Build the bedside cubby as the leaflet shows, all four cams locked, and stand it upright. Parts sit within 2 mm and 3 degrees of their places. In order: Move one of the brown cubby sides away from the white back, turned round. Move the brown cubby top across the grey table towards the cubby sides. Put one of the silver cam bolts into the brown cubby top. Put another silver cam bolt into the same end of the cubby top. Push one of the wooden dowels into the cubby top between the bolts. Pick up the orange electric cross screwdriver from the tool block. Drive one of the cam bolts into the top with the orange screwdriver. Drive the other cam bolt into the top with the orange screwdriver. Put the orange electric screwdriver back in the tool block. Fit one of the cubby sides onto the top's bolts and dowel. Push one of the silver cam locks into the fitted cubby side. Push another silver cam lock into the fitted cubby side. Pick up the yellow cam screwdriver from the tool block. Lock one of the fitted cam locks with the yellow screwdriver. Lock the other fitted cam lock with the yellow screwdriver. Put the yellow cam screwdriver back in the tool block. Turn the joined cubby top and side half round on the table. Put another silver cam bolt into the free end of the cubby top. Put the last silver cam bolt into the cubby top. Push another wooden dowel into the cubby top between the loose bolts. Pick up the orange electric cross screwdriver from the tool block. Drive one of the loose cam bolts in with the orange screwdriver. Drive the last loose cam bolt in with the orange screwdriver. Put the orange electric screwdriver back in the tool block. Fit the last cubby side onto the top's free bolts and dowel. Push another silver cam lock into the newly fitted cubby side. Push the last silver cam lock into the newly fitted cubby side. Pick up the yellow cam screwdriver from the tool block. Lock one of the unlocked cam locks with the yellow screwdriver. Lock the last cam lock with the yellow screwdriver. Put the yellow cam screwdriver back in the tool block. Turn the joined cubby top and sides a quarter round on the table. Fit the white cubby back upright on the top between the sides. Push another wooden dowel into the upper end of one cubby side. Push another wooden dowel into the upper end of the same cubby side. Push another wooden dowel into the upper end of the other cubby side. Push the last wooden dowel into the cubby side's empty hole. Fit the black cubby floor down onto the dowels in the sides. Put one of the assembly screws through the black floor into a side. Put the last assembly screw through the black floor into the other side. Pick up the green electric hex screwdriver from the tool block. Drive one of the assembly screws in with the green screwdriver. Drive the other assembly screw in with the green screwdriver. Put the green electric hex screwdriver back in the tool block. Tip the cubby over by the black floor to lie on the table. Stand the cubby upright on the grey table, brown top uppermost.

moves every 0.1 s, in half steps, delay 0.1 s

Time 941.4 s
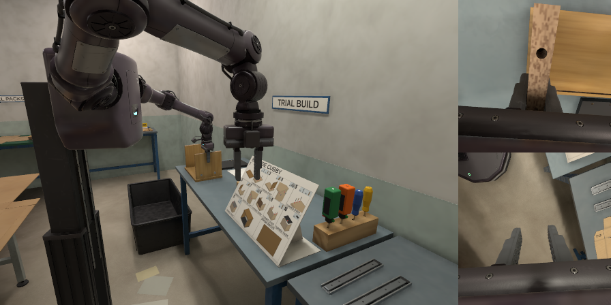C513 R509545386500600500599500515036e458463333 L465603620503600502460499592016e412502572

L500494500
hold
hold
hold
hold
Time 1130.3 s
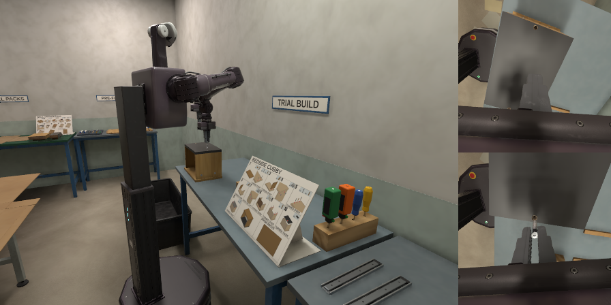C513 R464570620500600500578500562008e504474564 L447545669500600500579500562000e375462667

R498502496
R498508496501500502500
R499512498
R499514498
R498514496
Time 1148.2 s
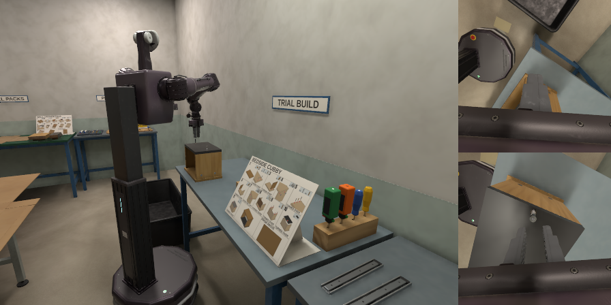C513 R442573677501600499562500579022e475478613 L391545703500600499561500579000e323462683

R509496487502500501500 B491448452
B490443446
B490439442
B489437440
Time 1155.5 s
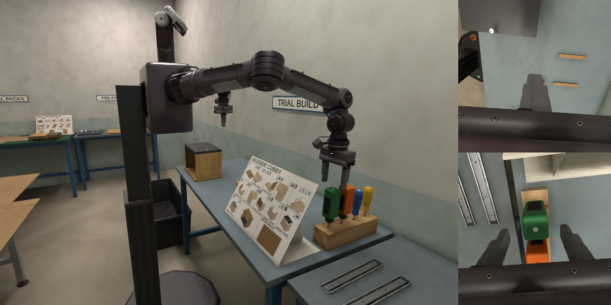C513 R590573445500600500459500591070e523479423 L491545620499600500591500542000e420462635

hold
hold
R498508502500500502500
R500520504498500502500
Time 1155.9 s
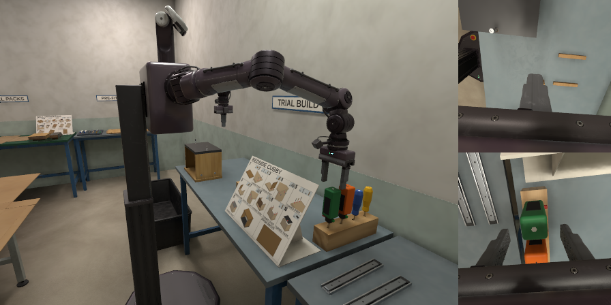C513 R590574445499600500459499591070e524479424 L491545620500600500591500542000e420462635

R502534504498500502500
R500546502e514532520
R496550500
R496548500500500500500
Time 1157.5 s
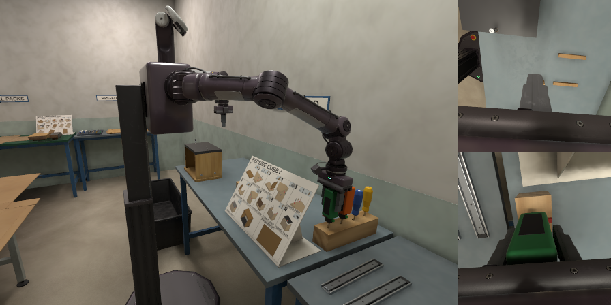C513 R591596445497600499459499591043e528492430 L491545620500600500591500542000e420462635

R496498500500500498490
R498498500500500500490
R498498500500500500490
hold
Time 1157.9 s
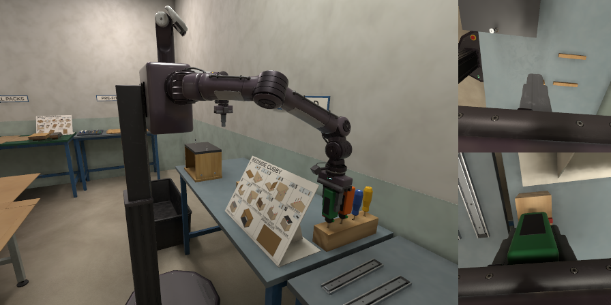C513 R591596445498600499459500591042e527492429 L491545620500600500591500542000e420462635

hold
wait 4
R498484502
R498468502
R498450502
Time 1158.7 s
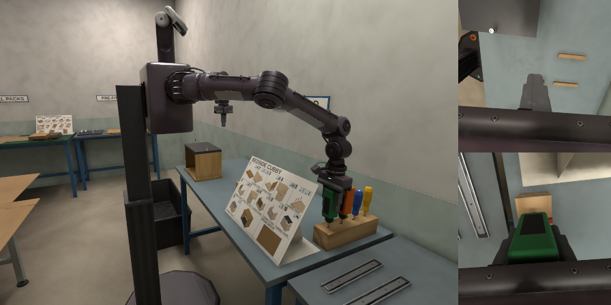C513 R591595445498600499459500591042e527491429 L491545620499600500591500542000e420462635

R498436502
R498430502
R498434502
R498448502
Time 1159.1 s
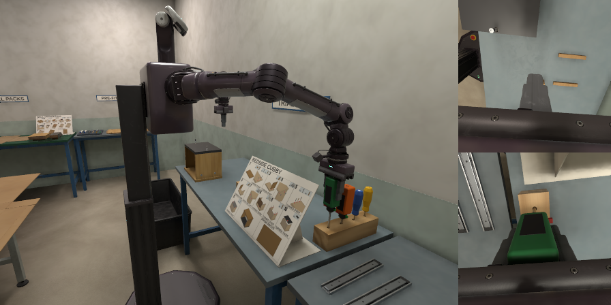C513 R591583445497600499459500591042e526486426 L491545620499600500591500542000e420462635

R496462500
R496480500
hold
R496496500
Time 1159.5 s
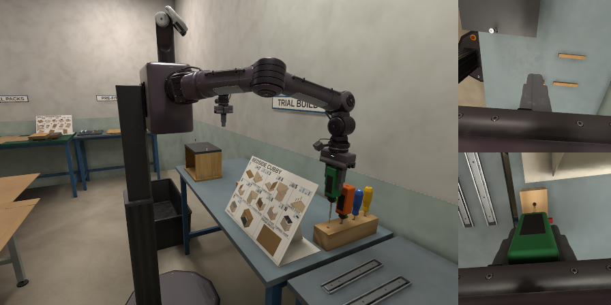C513 R591575446498600500459500591042e525483425 L491545620499600500591500542000e420462635

hold
hold
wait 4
R494474502
R494448502
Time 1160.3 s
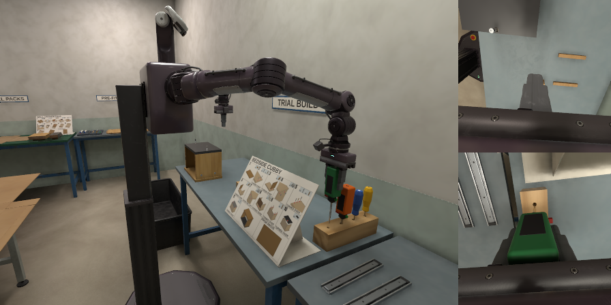C513 R591575445498600499459500591042e525483425 L491545620499600500591500542000e420462635

R496420502
R496406500e500464508
R496416502e500460512
R496440502e502464516
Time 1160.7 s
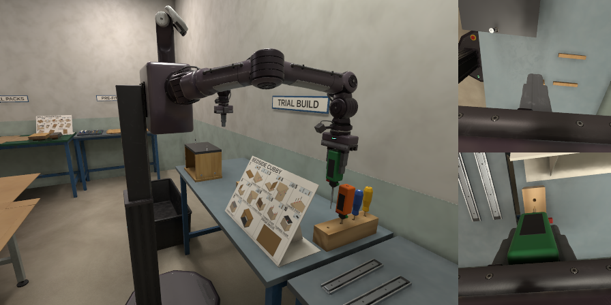C513 R591558446498600500459499591042e523478423 L491545620499600500591500542000e420462635

R496468502e504480514
Re506492512
hold
R496496498
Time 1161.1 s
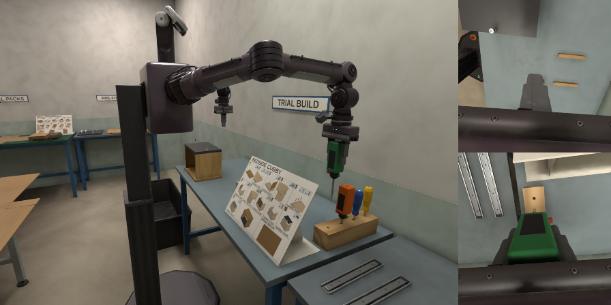C513 R591553446498600499459500591042e522473424 L491545620499600500591500542000e420462635

hold
B499505503
B497513510
B494522518
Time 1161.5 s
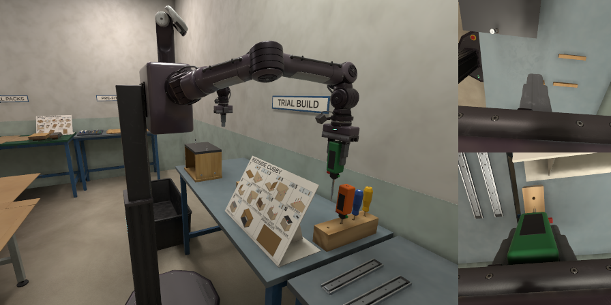C513 R591554447498600500458499591042e522473425 L490545620499600501591500542000e419462636

B492531524
B490539530
B488546536
B486552540
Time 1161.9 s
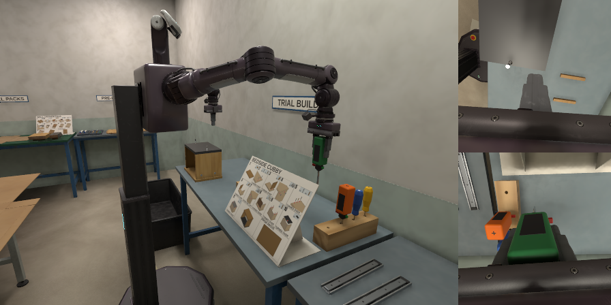C513 R585553473498600499451500587042e519472442 L470545638499600500587500550000e401463646

B485556543
B484559546
B483561549
B483562549
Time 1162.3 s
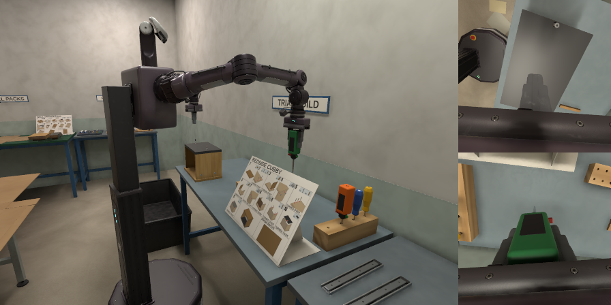C513 R571553516498600499440500580042e510473475 L434545663499600500579500561000e366462661

B483561548
B484560547
B485556544
R499498497 B486552541
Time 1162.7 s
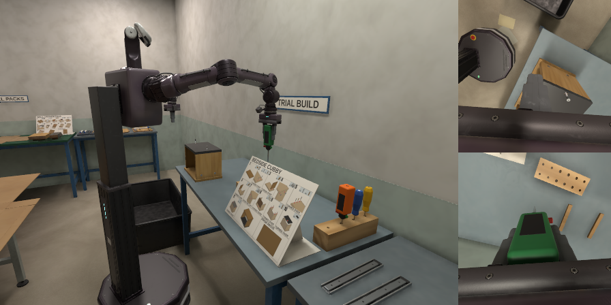C513 R549553559498600499428500570042e495473509 L392545685500600500569500572000e325462672

B487546536
B490539531
B492531524
B494523518
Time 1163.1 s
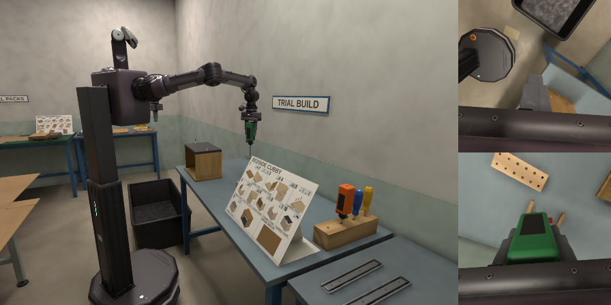C513 R529552588499600498421500562042e480473534 L359545696500600500561500579000e293462676

B496515511
hold
hold
hold
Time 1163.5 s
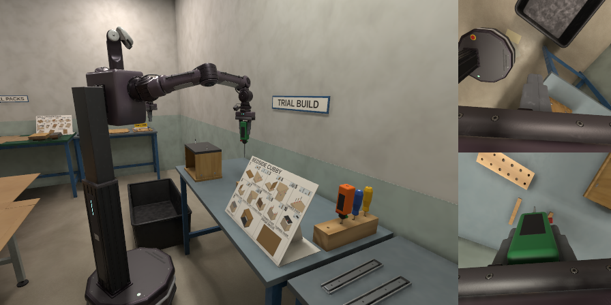C513 R523553595499600498420500560042e474473543 L351545698500600500559500581000e282462677

hold
hold
hold
R485490503500508500500 L499504493496494495540
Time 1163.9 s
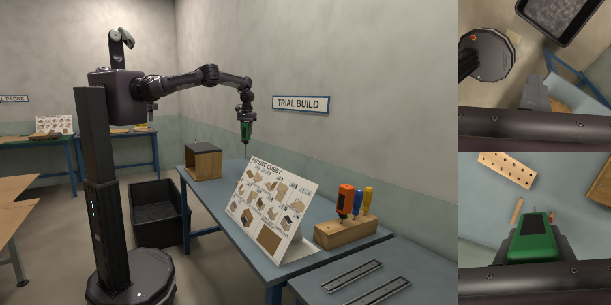C513 R524553594498600499420500560042e474473542 L352545698499600500559500581000e282462677

R479490505500518500500 L513510484490488493500
R473488508500526500500e497490501 L522514476486482488500
R468484513500534500500e496484500 L530518469482478486500
R463482514498536499500e496486500 L531520467479476484500
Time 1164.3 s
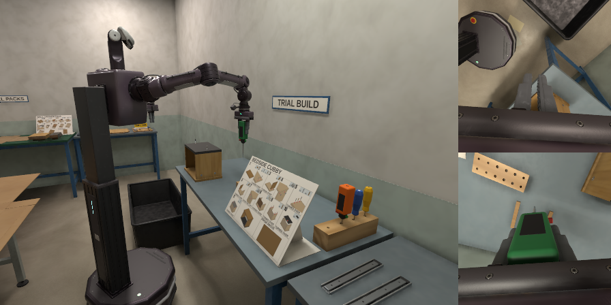C513 R520552596498600499430500571042e474472541 L356547694507599492550504586015e281464678

R461482513498536499500e497490501 L531518467480474482500
R461482513500538500500e496484500 L529520468480474482500
R463482514500538500500e495482502 L531518467480476482500
R463482514500536500500e497488505 L533518468480476482500
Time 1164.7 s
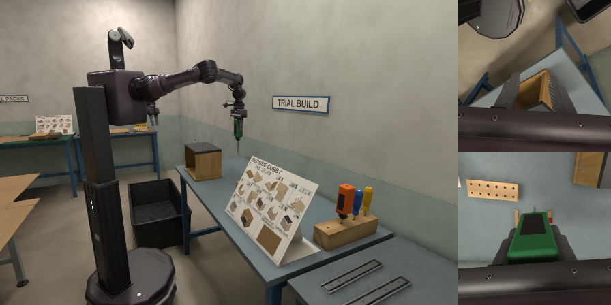C513 R512549599498600499453500588042e473469539 L364552687521595479534513593040e279470678

R464484512500536500500e497490505 L532518470480474482500
R464484512500538500500e497488505 L532518470480474482500
R463482514500538500500e496486507 L532518470480476482500
R463482514498536499500e497488510 L532518470480476482500
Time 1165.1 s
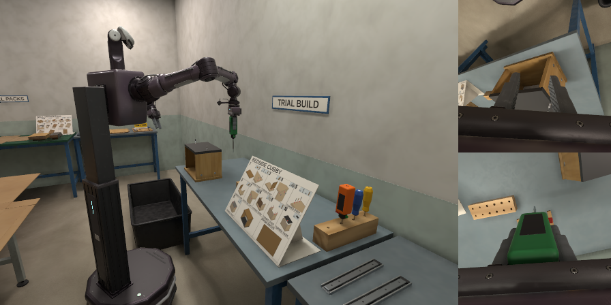C513 R505546602498600499480500598042e472467538 L372556680538588471518524595040e275476678

R464484512498536499500e497488510 L532518470482474483500
R464484512500538500500e496486507 L532516470482474483500
R464484512500538500500e496488507 L532516470480476482500
R464484512500538500500e497488510 L531516471480476482500
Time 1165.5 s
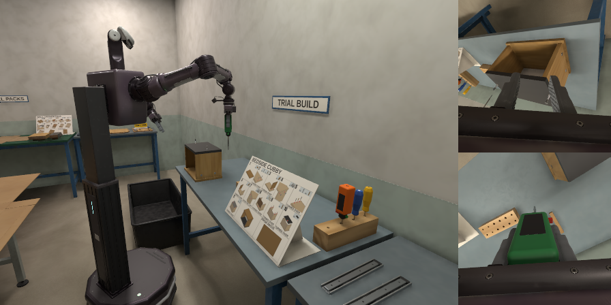C513 R497543606498600499509501600042e472464538 L380560674554577467503537593040e272482677

R464484512500536500500e496486512 L531516471480474482500
R464482512500536500500e496488512 L533516472480474482500
R464482512500538500500e496488512 L532516474480474482500
R464482512500538500500e497488514 L530514473482476483500
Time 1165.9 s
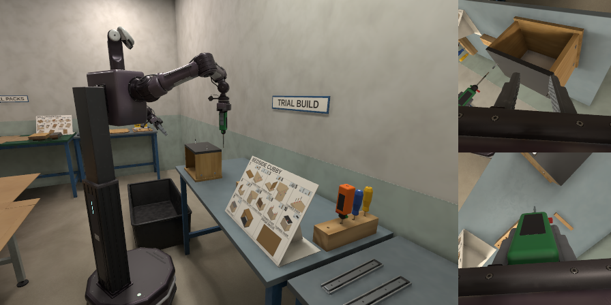C513 R490540609498600500536501593042e471462538 L388564668570564468491552585040e270487676

R464484512498536499500e497488514 L531516471482476483500
R464484512498536499500e496488516 L531516471480474482500
R466484513500538500500e492480514 L530516473480474482500
R464484512500538500500e490474515 L530516473480476482500
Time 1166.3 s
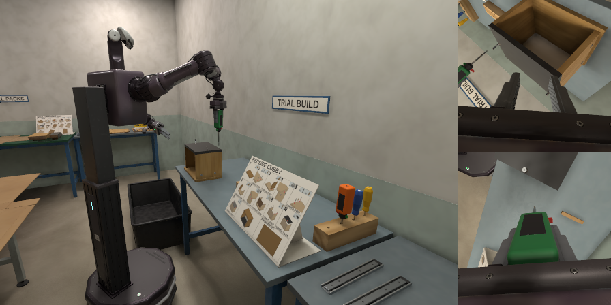C513 R481537613499600499564501577042e469458540 L396569661584549475482567572040e272495677

R464482512500538500500e489472517 L531516476482476483500
R464484512500536500500e489474517 L531516476482474483500
R466484513501536498500e491482518 L529514475480474482500
R466484513500538500500e495490518 L529514475480474482500
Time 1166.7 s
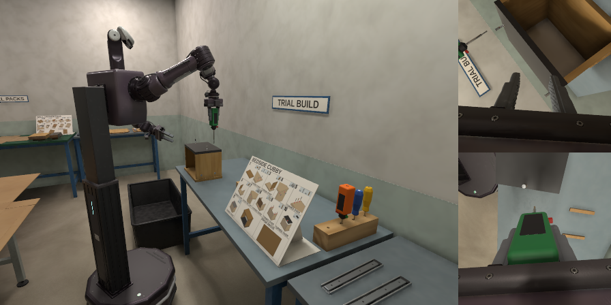C513 R475534615499600499581501559042e468454542 L402572657592536485479578559040e277501679

R464482512500538500500e492484519 L531516476480474482500
R464484512500538500500e487476520 L529516475480474482500
R465486511500536500500e490482519 L528516477482474483500
R468490510500534500500e495492518 L528514477482476483500
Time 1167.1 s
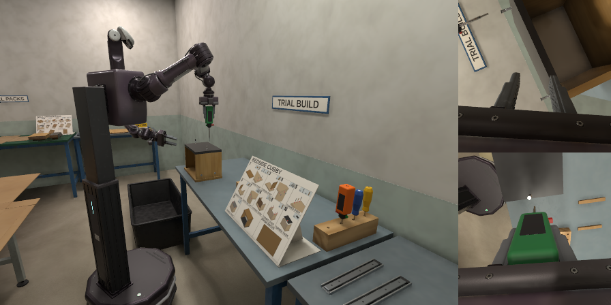C513 R468531619499600499594501533042e466450545 L409576652597523499480589542040e285514679

R472498510500530500500 L527516476480476482500
R481512506500516500500 L528516477480474482500
R493522501500506500500 L528516477481474485500
R499516497 L527518476481474485500
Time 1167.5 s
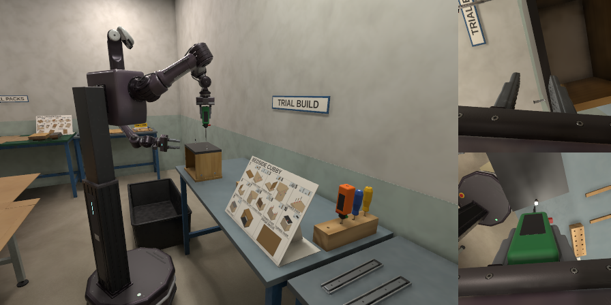C513 R463533621499600499599501516042e465450547 L416580647598511515485596524040e295530673

R499504497 L527518476482474483500
L527518476480474482500e550564441
L523516478482476483500
L518512483484480487500
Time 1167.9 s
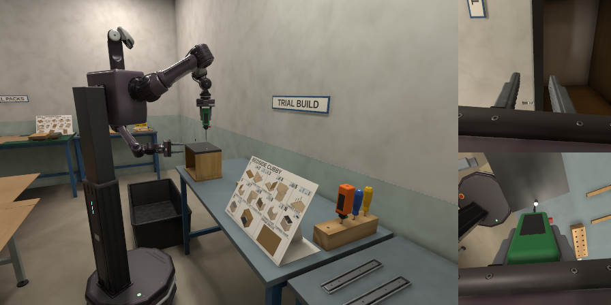C513 R463535620499600500599501516042e466451547 L423584642594503533495600507040e305546661

L512510486489486492500
L504504493494492494500
L498500499
hold
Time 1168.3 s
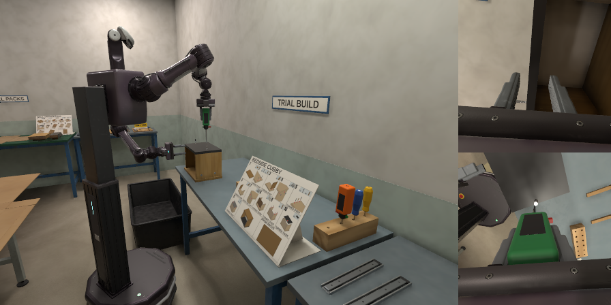C513 R463535620499600500599501516042e466451548 L425586640591500541500600500040e310553651

hold
hold
hold
hold
R496496498
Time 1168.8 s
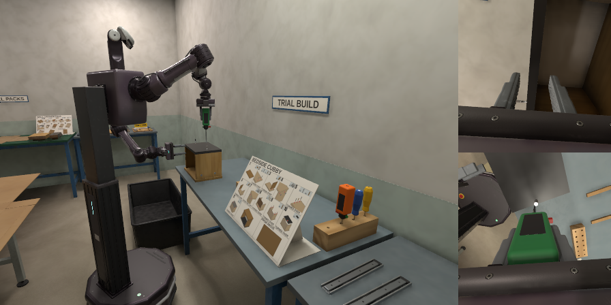C513 R463535621499600500599501516042e466451548 L425586640591500541500600500040e310553651

R496496498
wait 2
L506498501
L518498505
L528498511
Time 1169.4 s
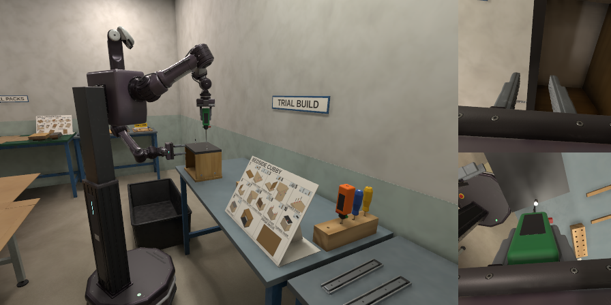C513 R463535620499600500599501516042e466451547 L426586640591500541500600500040e311553651

L535498514500502500500
L537496515e530494507
L536496517
L537498515
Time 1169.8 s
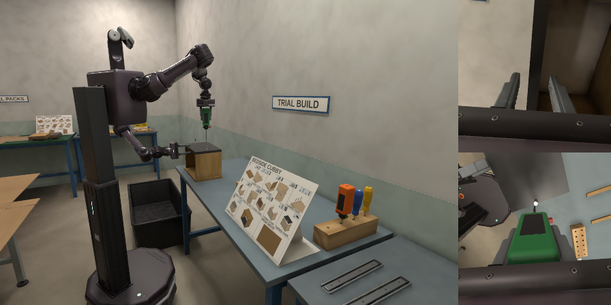C513 R463535620499600500599501516042e466451547 L434586643591500540500600500040e316552652

L533498515
L519498508
L504500502
hold
